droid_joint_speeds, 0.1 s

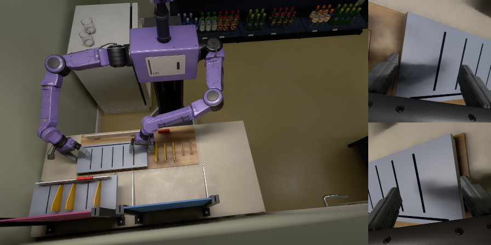R joints 134 87 24 83 110 63 -35, 487 -515 90, 34 40 -85, 0 -91 -42, 94. L joints 86 -1 75 83 48 59 85, 486 -188 91, 34 -39 -85, 1 -91 42, 94. Torso joints 814. Base. Camera 859 11 1205, -42 5 -90, 10 100 1

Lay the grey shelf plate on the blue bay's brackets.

[-0.48, -0.25, 0.04, -0.13, 0.61, -0.35, -0.25, 0.00, -0.18, -0.05, -0.09, -0.15, -0.11, -0.14, 0.06, 0.00, 0.001, 0.000, 0.000, 0.00]
